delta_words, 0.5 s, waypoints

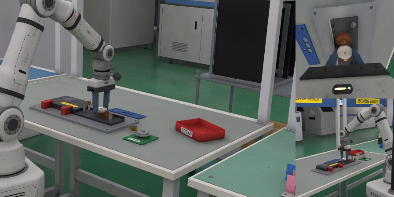R -160 539 1868, -1 100 0, -62 -1 -78, 47. Camera 592, 1 25 97, 100 -5 0

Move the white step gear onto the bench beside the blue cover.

R up 30 away 40 tipaway 0 close 10
